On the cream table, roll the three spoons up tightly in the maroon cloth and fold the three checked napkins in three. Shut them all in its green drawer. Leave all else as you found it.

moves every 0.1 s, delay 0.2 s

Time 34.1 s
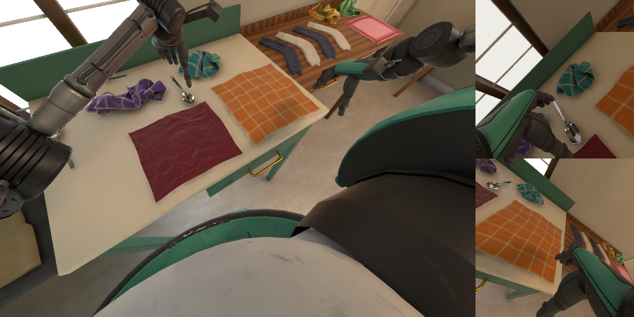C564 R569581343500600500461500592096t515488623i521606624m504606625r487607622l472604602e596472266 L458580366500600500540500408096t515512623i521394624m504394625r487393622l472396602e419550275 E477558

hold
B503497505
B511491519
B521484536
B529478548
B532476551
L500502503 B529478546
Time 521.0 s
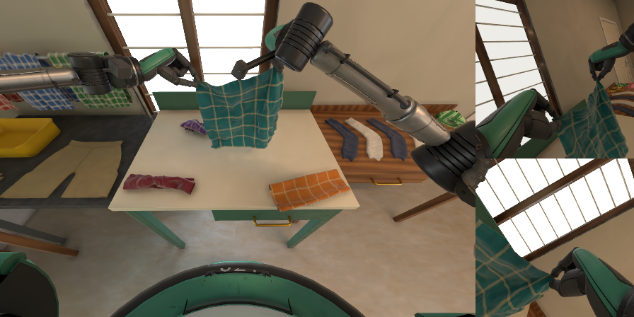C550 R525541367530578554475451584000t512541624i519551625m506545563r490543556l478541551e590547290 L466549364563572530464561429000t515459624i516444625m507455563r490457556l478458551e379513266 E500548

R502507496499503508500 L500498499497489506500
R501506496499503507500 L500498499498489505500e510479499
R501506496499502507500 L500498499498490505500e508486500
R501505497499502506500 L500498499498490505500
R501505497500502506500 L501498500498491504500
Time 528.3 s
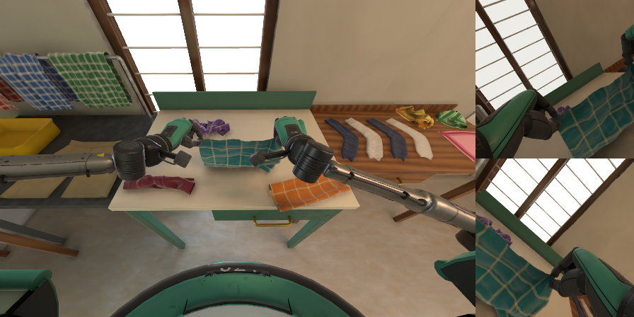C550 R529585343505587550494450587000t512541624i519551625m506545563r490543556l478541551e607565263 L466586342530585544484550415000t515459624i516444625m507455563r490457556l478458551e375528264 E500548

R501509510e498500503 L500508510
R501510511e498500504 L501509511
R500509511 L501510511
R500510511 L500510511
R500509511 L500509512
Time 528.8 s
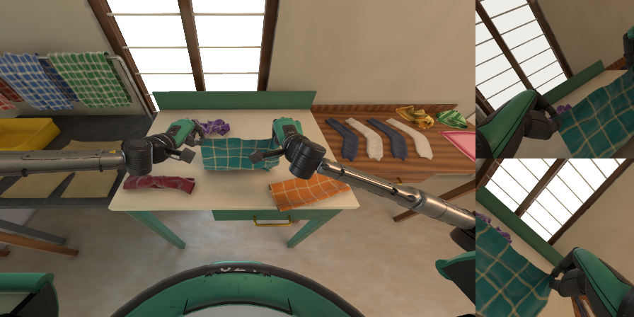C550 R529590348505586550494450587000t512541624i519551625m506545563r490543556l478541551e606566264 L466590347529585544484549414000t515459624i516444625m507455563r490457556l478458551e378529268 E500548

R501510512501500499500 L500510512
R500510512 L500510512
R500511512500500500500 L500510512
R500510511 L500510511
R501510511 L500510511
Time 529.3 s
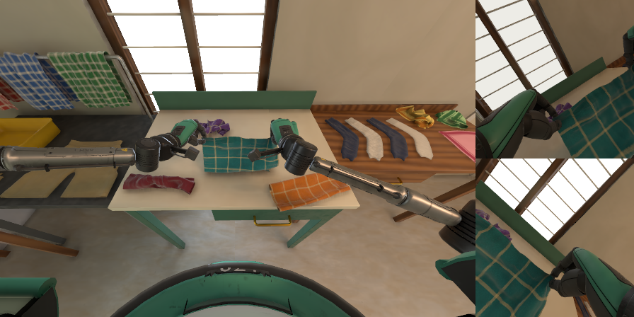C550 R529595354505586551493450586000t512541624i519551625m506545563r490543556l478541551e603568265 L466595353529585544485549414000t515459624i516444625m507455563r490457556l478458551e380531273 E500548

R500510511 L500510511
R500510510 L500509510
R500509510 L500509510
R500508509 L500509509
R500508509 L500509509
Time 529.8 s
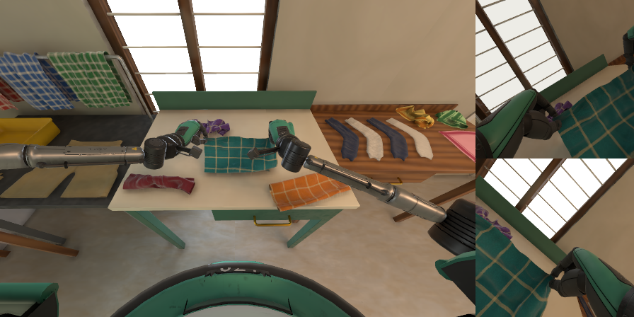C550 R529600359505586550493450586000t512541624i519551625m506545563r490543556l478541551e601570267 L466601359529585544484549415000t515459624i516444625m507455563r490457556l478458551e383534276 E500548

R500507508 L500507508
R500507508 L500506508
R500506507 L500506507
R500505505 L500505506
R500503503 L500503503
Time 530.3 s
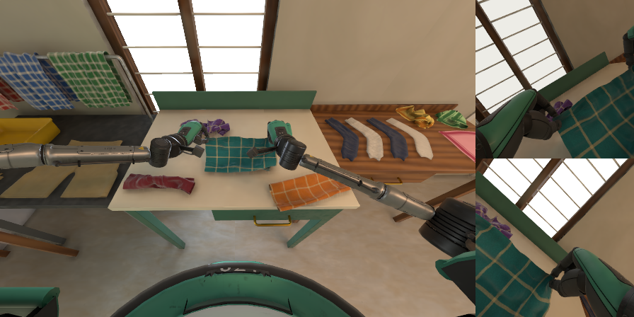C550 R529604364505586550493450586000t512541624i519551625m506545563r490543556l478541551e598571268 L466605363529585544485549414000t515459624i516444625m507455563r490457556l478458551e386536279 E500548

hold
hold
hold
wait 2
R500498503 L500498503e502496503
R500496506 L500496506
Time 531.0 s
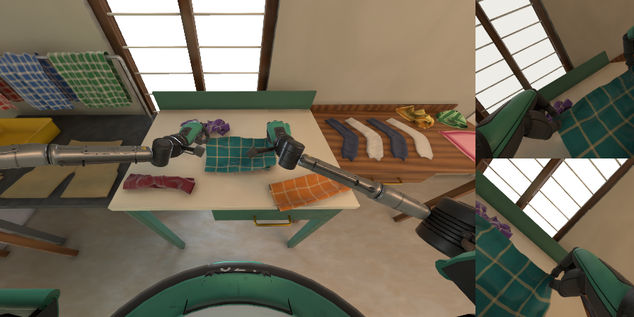C550 R529605365505586550493450586000t512541624i519551625m506545563r490543556l478541551e598572269 L466606365529585544484550415000t515459624i516444625m507455563r490457556l478458551e387537280 E500548

R500494508e499495506 L500495508
R500494509 L500494509
R500493511 L500493510
R500493511 L500493511
R501493511 L500493511501500501500
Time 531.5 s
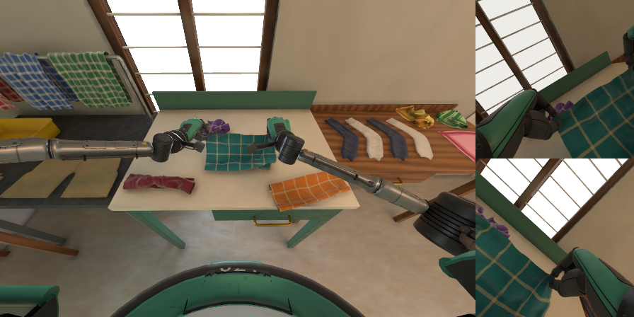C550 R529603368505586550493450586000t512541624i519551625m506545563r490543556l478541551e597571271 L466604368529585544484550415000t515459624i516444625m507455563r490457556l478458551e388536281 E500548

R501494510 L500493510
R500494509 L500494508
R500495507 L500495507
hold
hold
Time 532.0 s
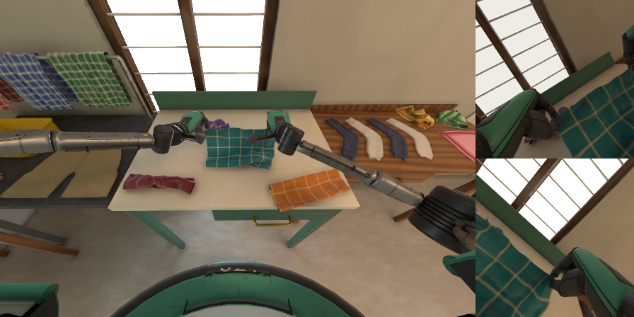C550 R529600374505586550493450586000t512541624i519551625m506545563r490543556l478541551e595570273 L466601373529585544484550415000t515459624i516444625m507455563r490457556l478458551e389534283 E500548

L500500500
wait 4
R500493497 L500494497
R500487495 L500488494
R500482493 L500482493
R500481492 L500481492e496486496
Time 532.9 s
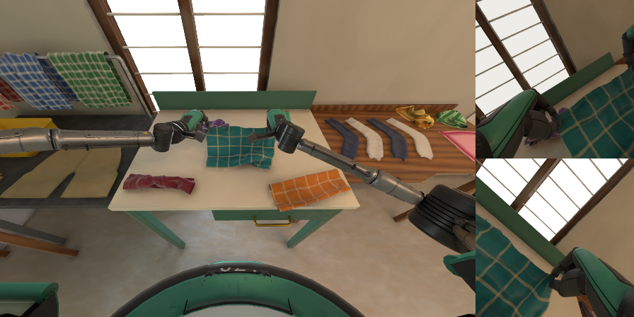C550 R529598373505586550493450586000t512541624i519551625m506545563r490543556l478541551e595569274 L466599373529585544484550415000t515459624i516444625m507455563r490457556l478458551e390533283 E500548

R500479493 L500479493500501499500
R500477494 L500478494
R500476495 L500477495
R500474497e504489505 L500475496
R500474498 L500475497
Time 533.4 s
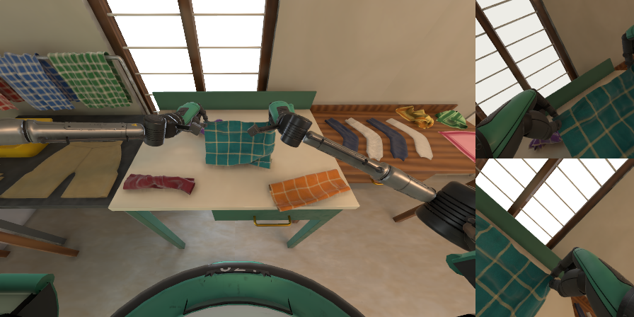C550 R529590370505586550493450586000t512541624i519551625m506545563r490543556l478541551e597567274 L466591370530585544484550415000t515459624i516444625m507455563r490457556l478458551e386528280 E500548

R500474499 L500475499
R500473501e500496504 L500474501499500500500e500481497
R500473503499500500500e499490508 L500473503e502479498
R500474506 L500474506499500500500
R500474509498500499500 L500475508498500501500
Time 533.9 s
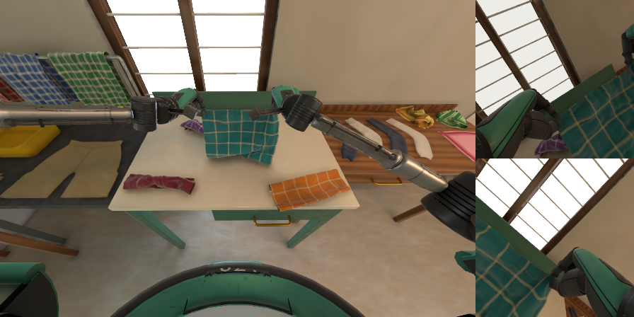C550 R529576370505586550493450586000t512541624i519551625m506545563r490543556l478541551e598562276 L466578369530585544484550415000t515459624i516444625m507455563r490457556l478458551e385520278 E500548

R500475512 L500476511498500501500
R500475514498500500500 L500477513498500501500e507486503
R500478515497500500500 L500479514497500501500e507490504
R500479515497500500500 L500479514497500500500
R500480516498500500500 L500481515498500500500e509489505
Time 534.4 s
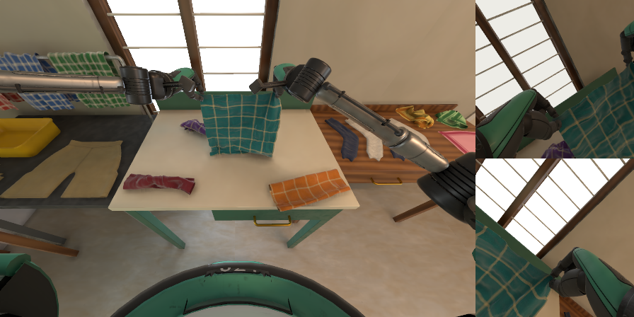C550 R529562375505588547493453588000t512541624i519551625m506545563r490543556l478541551e596557282 L466564374529586541484547413000t515459624i516444625m507455563r490457556l478458551e387511278 E500548

R500482515498500500500 L500483515498500501500e510490506
R500485514498500500500 L500485514498500501500e509493506
R500487513 L500486512e507495505
R500493508499500500500 L500492507499499500500e504498503
hold
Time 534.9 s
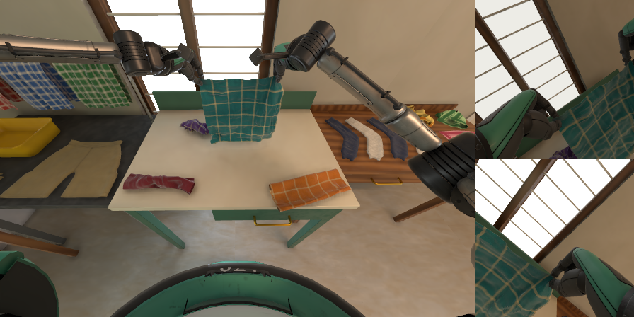C550 R529554382505590544493457590000t512541624i519551625m506545563r490543556l478541551e591551288 L466556381528588538483543411000t515459624i516444625m507455563r490457556l478458551e392506280 E500548

L500500500500500500500
R500499499
hold
hold
hold
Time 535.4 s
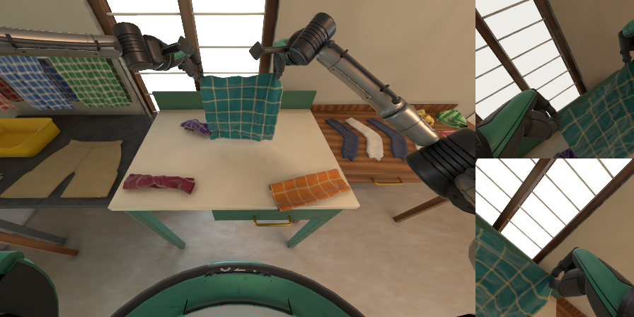C550 R529552384505590543493458590000t512541624i519551625m506545563r490543556l478541551e589550290 L466554383528589537483543411000t515459624i516444625m507455563r490457556l478458551e393505281 E500548

hold
hold
hold
hold
hold
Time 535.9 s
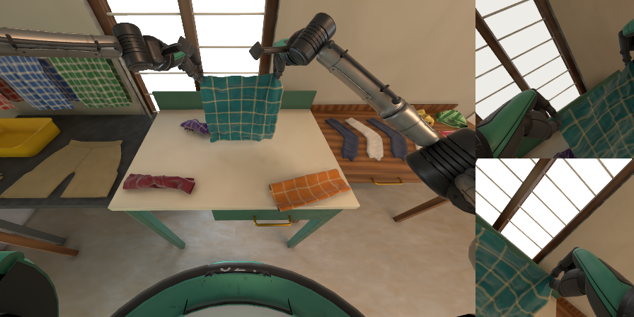C550 R529552384505590543493458590000t512541624i519551625m506545563r490543556l478541551e589550290 L466554383528589537483542411000t515459624i516444625m507455563r490457556l478458551e393505281 E500548

hold
hold
hold
hold
hold
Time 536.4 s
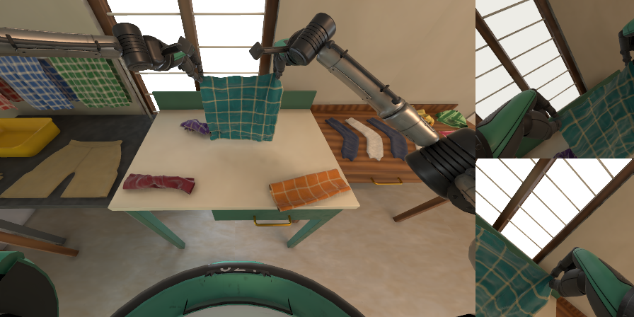C550 R529552384505590543493458590000t512541624i519551625m506545563r490543556l478541551e589550290 L466554383528589537483542411000t515459624i516444625m507455563r490457556l478458551e393505281 E500548

hold
hold
hold
hold
hold
